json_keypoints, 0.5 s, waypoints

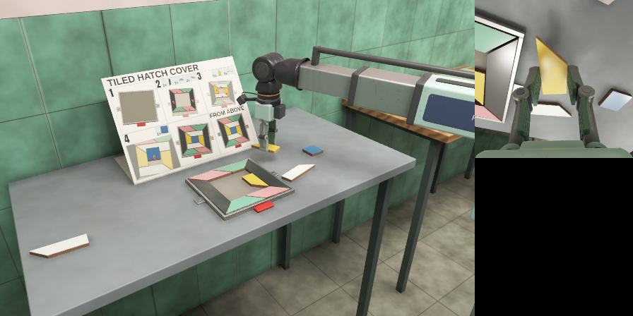R 310 -643 896, 0 0 -100, -92 -38 0, 33. Base. Camera 930 160 1384, -47 -75 -47, -84 55 -3
{"arm": {"points": [310.0, -643.2, 1016.1, 334.2, -633.4, 896.0, 285.2, -653.6, 896.2]}, "base": [0.0, 0.0, 0.000]}

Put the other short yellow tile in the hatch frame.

{"arm": {"points": [458.6, -593.7, 1012.1, 483.3, -591.6, 892.1, 434.3, -595.7, 892.0]}}
